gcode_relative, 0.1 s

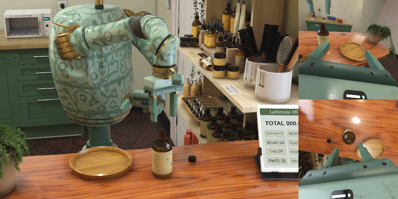R 493 -492 196, 0 -2 -100, -53 -85 1, 60. L 348 -346 132, 4 -99 -13, -100 -4 -1, 110. Camera 930 -1665 698, -36 87 -34, 93 38 0

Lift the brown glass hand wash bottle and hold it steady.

T1 G91 G1 X-0.8 Y-0.4 Z-5.2 A0.0 B0.0 C0.0 S57.0
